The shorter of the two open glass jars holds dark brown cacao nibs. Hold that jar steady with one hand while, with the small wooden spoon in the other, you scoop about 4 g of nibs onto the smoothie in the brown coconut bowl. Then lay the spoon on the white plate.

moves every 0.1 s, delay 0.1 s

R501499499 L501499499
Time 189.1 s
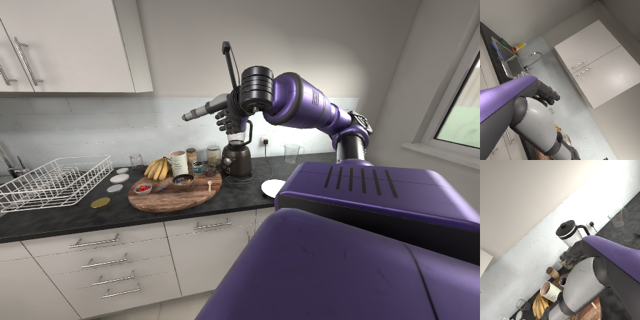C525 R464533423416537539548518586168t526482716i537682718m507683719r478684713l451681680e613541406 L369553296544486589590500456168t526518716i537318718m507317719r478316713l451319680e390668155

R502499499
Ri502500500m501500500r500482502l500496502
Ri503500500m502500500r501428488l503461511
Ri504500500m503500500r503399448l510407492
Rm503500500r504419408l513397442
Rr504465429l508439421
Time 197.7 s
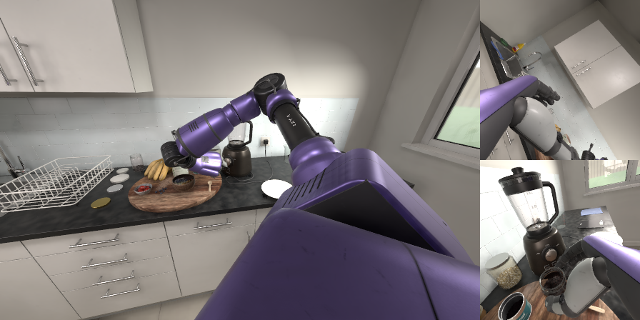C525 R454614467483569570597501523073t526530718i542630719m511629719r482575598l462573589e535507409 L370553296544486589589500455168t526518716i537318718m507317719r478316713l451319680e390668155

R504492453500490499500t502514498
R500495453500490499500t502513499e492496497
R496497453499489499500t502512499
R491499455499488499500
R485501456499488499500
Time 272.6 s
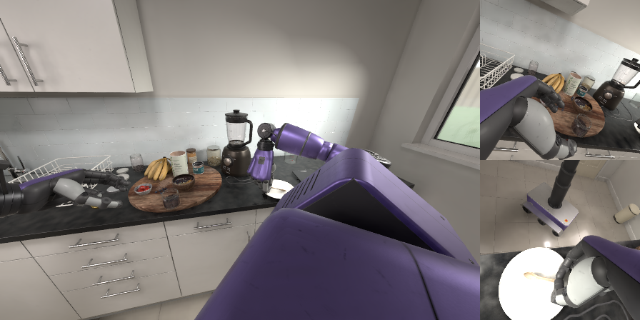C525 R545638452526590535457543421000t530571695i533594699m512579610r483575598l461574589e633577393 L381600380576556534541500409099t527481718i542356720m511355720r483430616l463432604e342567201

Rt499490501i499509499m500498507r500497506l501497504
Rt499485500i497515499m499499510r500498506l501498505
Rt500488501m499499510r500495507l502497509
Rt500493500i498509501m500500510r500498509l501499506
Ri498505501m500498507r500499508l500501505
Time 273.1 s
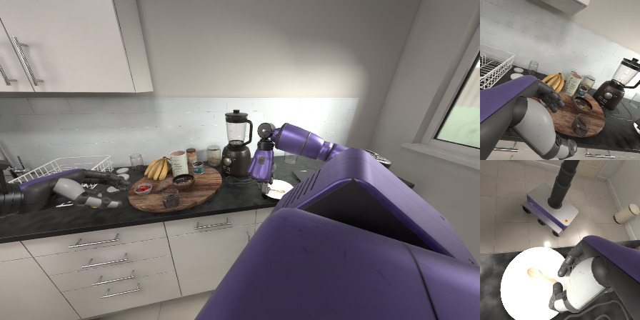C525 R545637452526590535457543421010t529556696i531607697m511577621r483570606l462570598e633577393 L381600380576556534541500409099t527481718i542356720m511355720r483430616l463432604e342567201

Ri498504501m500499506r499501506l500500503
Rr500500504l500499503
Ri499503501m500500503r500500503
Rl501499502
hold
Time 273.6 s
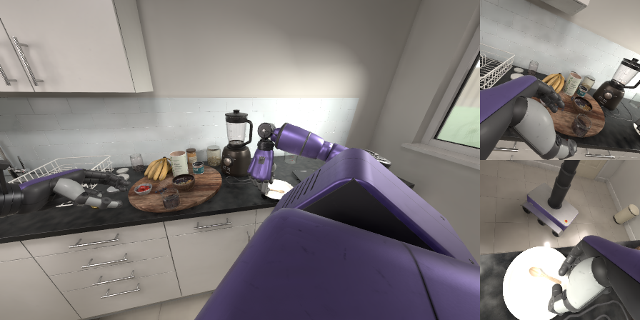C525 R545638452526590535457543421013t529554696i530610698m511576629r483570615l462569603e633577393 L381600380576556534541500409099t527481718i542356720m511355720r483430616l463432604e342567201

Rl501499501
hold
hold
Ri499501501
hold
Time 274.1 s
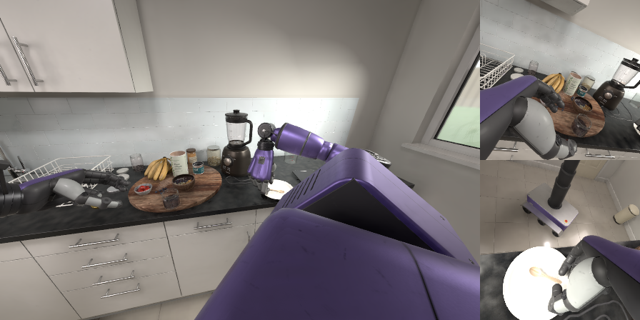C525 R545638452526590535457543421013t529554696i530610698m511575630r483570615l463568604e633576393 L381600380576556534541500409099t527481718i542356720m511355720r483430616l463432604e342567201

hold
R500498499
R500496499i499500500
R500491499
R501485498i500499499
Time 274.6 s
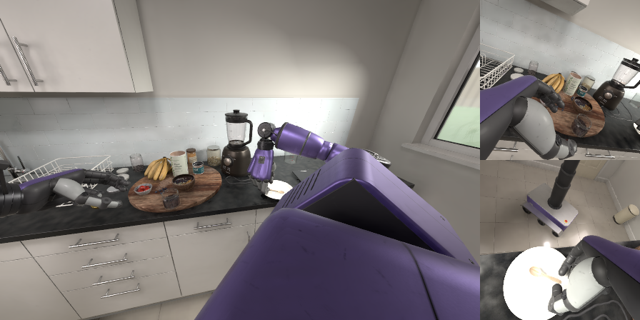C525 R545637452526590535457543421013t529554696i529611699m511576630r483570615l463568604e633576393 L381600380576556534541500409099t527481718i542356720m511355720r483430616l463432604e342567201

R499475496501498500500
R496468494500495500500
R491464490500490500500i500499500
R488463486500487499500
R487463484500485498500
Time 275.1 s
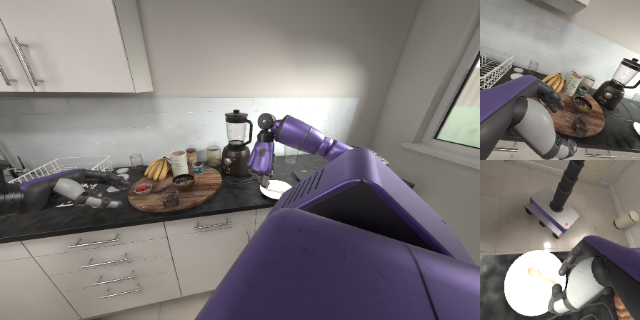C525 R542622449521590538465543417013t529554696i530610698m511576630r483570616l463568604e630575396 L381600380576556534541500409099t527481718i541356720m511355720r483430616l463432604e342567201

R488466485499485498500
R491476489499489499500
R495486494499494499500
R497491496499497499500
R497491496499497499500e488478511
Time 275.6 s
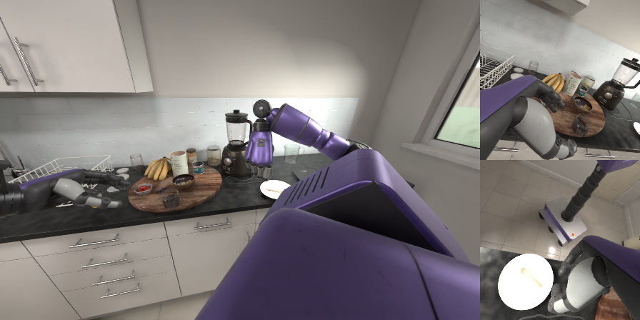C525 R536609444513590542483544412013t529554696i530610698m511576630r483570616l463568604e626570399 L381600380576556534541500409099t527481718i542356720m511355720r483430616l463432604e342567201

R497490495499496499500e489476510
R497491495500496500500e489478509 Le505511509
R498492496500497500500e489484509
R499495497e488488510
R499496498500499500500e488491510
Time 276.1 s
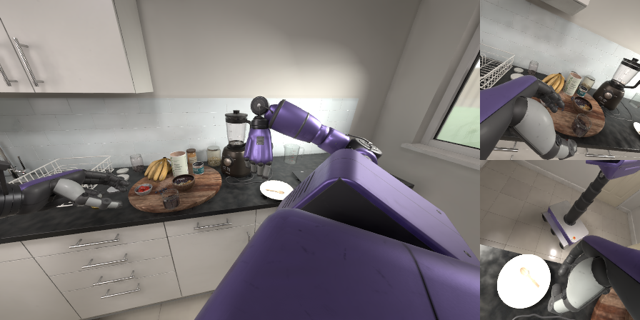C525 R534605442511590543489544411013t529554696i530610698m511576630r483570615l463568604e625565400 L381601380576556534541500409099t527481718i541356720m511355720r483430616l463432604e342567201

Re489493509
hold
hold
hold
Rt500497504i500505506m499500504
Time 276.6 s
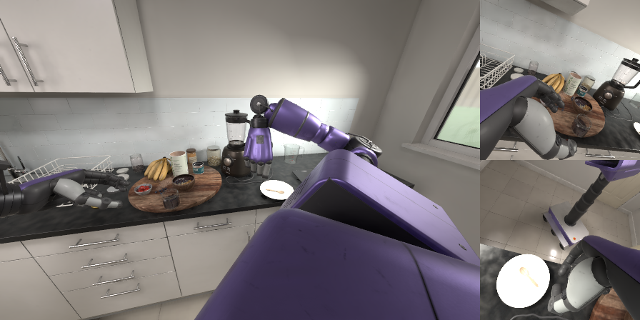C525 R534605442511590543490544411013t529554696i530610698m511576630r483570616l463568604e625564400 L381600380576556534541500409099t527481718i541356720m511355720r483430616l463432604e342567201

Rt499481516i499524518m498504528
Rt498454522i502548521m496536568
Rt498439514i509558511m497575576
Rt499453504i507536502m499589553
Ri509518497m504564518
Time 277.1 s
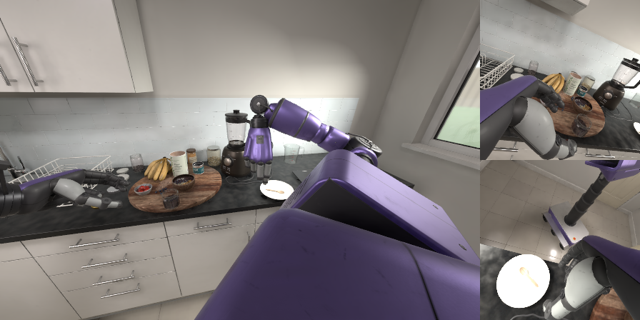C525 R534605442511590543490544411129t527497719i535672721m507632712r483570616l463568604e625564400 L381600380576556534541500409099t527481718i542356720m511355720r483430616l463432604e342567201

Rt500493499i505507498m504534501
Rt499495499m502514498
hold
Rt500504501i500496501m500498500
R500499499500499500500t500512501i500486501m500488500
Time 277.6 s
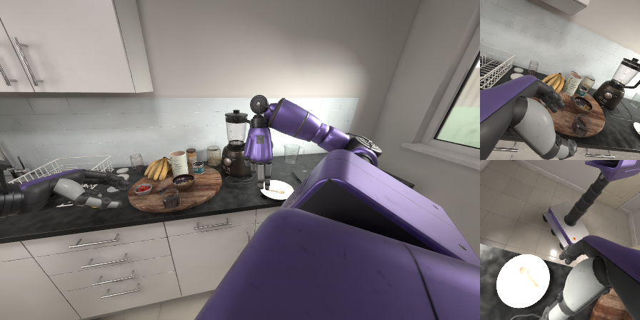C525 R534605442511590543490544411168t526482716i541683718m511683719r483570616l463568604e625564400 L381600380576556534541500409099t527481718i541356720m511355720r483430616l463432604e342567201

R498499497501498500500t500513501i500485501m500487500
R494499495502495500500t500512500i500489500m500487500
R490499493503493499500t500511500i500489500m500487500
R486498490504490498500t500512500i500489500m500487500
R483498487505487498500t500512500i501489500m500488500
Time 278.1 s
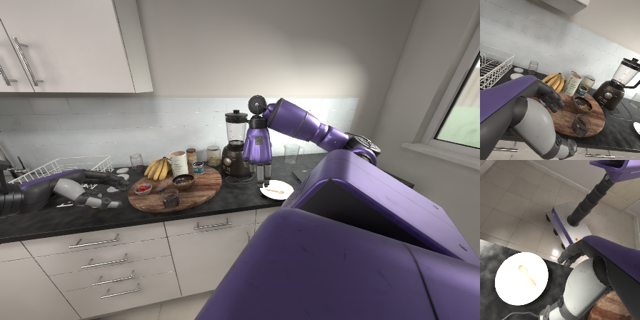C525 R530604440508588547498547412132t527502718i541660720m511661719r483570616l463568604e623563402 L381600380576556534541500409099t527481718i541356720m511355720r483430616l463432604e342567201

R480498486506485498500t500511500i501489500m500488500
R477498485506484498500t500511500i500489500m500489500
R476499484505484498500t500503500i500499500m500498500r500500499
R476499484505483497500t500498500i500499500m500499500r499500500
R477498485505483497500t499500500i500499500m500499500e472479515 Le504510509
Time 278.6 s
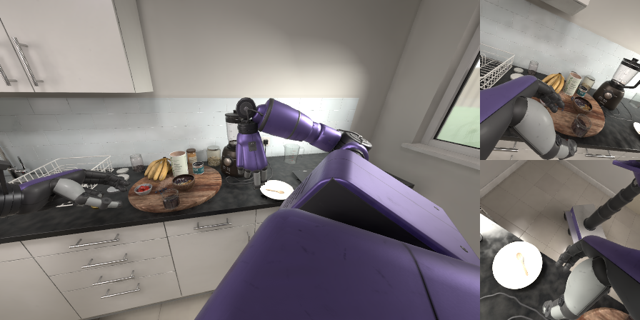C525 R519604434499582557522556420103t527517718i542646720m511646719r483570615l463568604e617560405 L381600380576556534541500409099t527481718i541356720m511355720r483430616l463432604e342567201

R477498485505483497500t500510500i499493500m500494500r500501497l501500498e472476513
R474498484505480496500t500504500i500498500m500498500r501500500l501500500
R469497481507477495500t500507500i500496500m500496500r500500499l501500499
R470496481507479495500t500498500i500501500m500501500r500500502l500500501
R475497483506482496500l500500501e467468510
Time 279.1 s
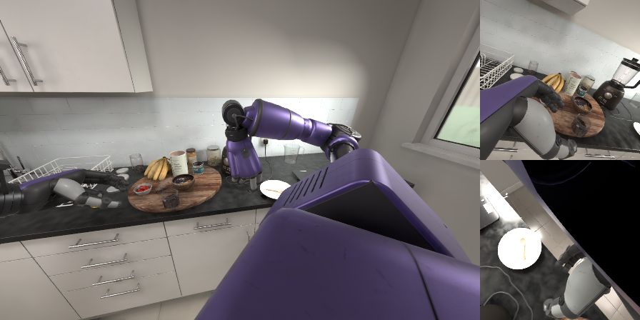C525 R505603427485576564549561438095t526522718i541643720m511643719r483570614l463568603e607551410 L381600380576556534541500409099t527481718i542356720m511355720r483430616l463432604e342567200

R478499486504483496500
R478499487504483496500e468466506
R476498486504483495500t500499500e465464505
R477497486505483495500e465462503
R477498486505484495500e464457500
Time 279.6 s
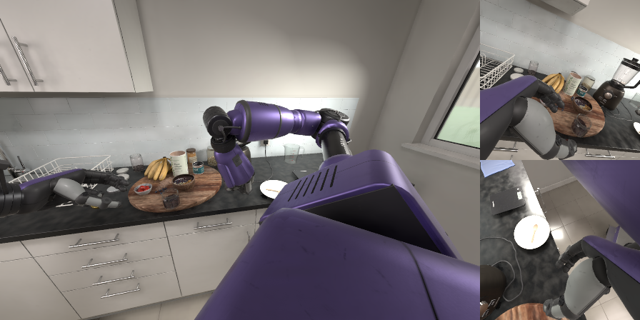C525 R490602420472570566571561466098t526520718i541644720m511644719r483570616l463568604e594536413 L381600380576556534541500409099t527481718i542356720m511355720r483430616l463432604e342567201

R477498486505484495500e463451496
R477497486505483494500e460450492
R477497486504483493500e460459493
R477497486504484493500e459470496
R476498487505484493500
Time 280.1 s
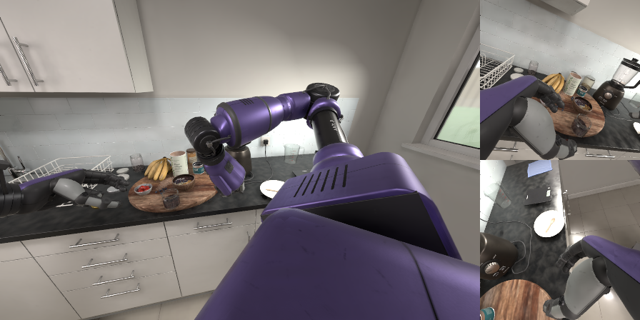C525 R476601413460566564584554497098t526520718i541644720m511644719r483570616l463568604e578513410 L381600380576556534541500409099t527481718i541356720m511355720r483430616l463432604e342567201

R476497487505484493500
R476497486505484493500
R476497486505484493500
R475498487506484493500e457487494
R475498487506485492500e457489494
